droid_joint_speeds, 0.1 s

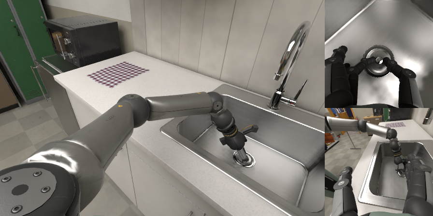R joints 85 40 -63 78 -70 50 137, 583 -59 1088, -19 92 -36, 98 18 -4, 126, tips 0 -75 145, 23 74 147, 0 74 147, -23 74 147. L joints 73 36 -81 68 -52 2 156, 723 154 766, 34 -45 -82, -79 -62 1, 15, tips 0 18 145, 23 -79 145, 0 -14 146, -23 -80 144. Torso joints 630. Camera 120 60 1373, 59 56 -58, 69 -73 0

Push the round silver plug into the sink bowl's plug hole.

[0.00, 0.00, 0.00, 0.01, 0.00, 0.00, 0.00, 0.00, 0.000, 0.000, 0.000, 0.000, 0.000, 0.000, 0.000, 0.000, 0.000, 0.000, 0.000, 0.000, -0.01, -0.03, -0.01, -0.05, 0.01, 0.01, -0.02, 1.00, 0.000, 0.055, 0.025, 0.000, 0.011, 0.000, 0.000, -0.094, 0.042, 0.000, 0.000, 0.000, 0.001]
